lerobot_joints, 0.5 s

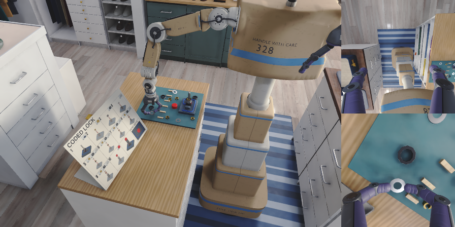R joints 21 79 -90 77 -21 1 -36, 125 -603 26, 0 0 -100, -58 82 0, 23, tips 0 -21 130, 0 19 131. L joints 155 -14 -146 65 -43 85 -97, 396 82 616, 1 0 -100, 0 -100 0, 126, tips 0 75 146, 0 -74 147. Torso joints 736. Base. Camera 1119 -257 1062, -69 -16 -70, -22 98 -1
{"right_j1.pos": 21.0, "right_j2.pos": 78.9, "right_j3.pos": -89.6, "right_j4.pos": 76.9, "right_j5.pos": -21.4, "right_j6.pos": 1.5, "right_j7.pos": -36.0, "right_grip.pos": 19, "right_thumb_x.pos": 0.0, "right_thumb_y.pos": -21.4, "right_thumb_z.pos": 130.0, "right_index_x.pos": 0.0, "right_index_y.pos": 18.6, "right_index_z.pos": 130.7, "left_j1.pos": 155.3, "left_j2.pos": -13.7, "left_j3.pos": -146.0, "left_j4.pos": 65.2, "left_j5.pos": -43.0, "left_j6.pos": 84.8, "left_j7.pos": -96.8, "left_grip.pos": 100, "left_thumb_x.pos": 0.0, "left_thumb_y.pos": 74.5, "left_thumb_z.pos": 146.0, "left_index_x.pos": 0.0, "left_index_y.pos": -74.1, "left_index_z.pos": 146.5, "t1.pos": 736.4, "forward.pos": 0.0, "left.pos": 0.0, "turn_left.pos": 0.0}

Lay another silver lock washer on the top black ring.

{"right_j1.pos": 18.0, "right_j2.pos": 98.1, "right_j3.pos": -90.7, "right_j4.pos": 118.4, "right_j5.pos": -18.4, "right_j6.pos": -19.6, "right_j7.pos": -29.0, "right_grip.pos": 16, "right_thumb_x.pos": 0.0, "right_thumb_y.pos": -20.4, "right_thumb_z.pos": 130.0, "right_index_x.pos": 0.0, "right_index_y.pos": 16.8, "right_index_z.pos": 129.7, "left_j1.pos": 155.2, "left_j2.pos": -13.8, "left_j3.pos": -146.0, "left_j4.pos": 65.1, "left_j5.pos": -43.0, "left_j6.pos": 84.8, "left_j7.pos": -96.8, "left_grip.pos": 100, "left_thumb_x.pos": 0.0, "left_thumb_y.pos": 74.5, "left_thumb_z.pos": 146.0, "left_index_x.pos": 0.0, "left_index_y.pos": -74.1, "left_index_z.pos": 146.5, "t1.pos": 736.5, "forward.pos": 0.0, "left.pos": 0.0, "turn_left.pos": 0.0}
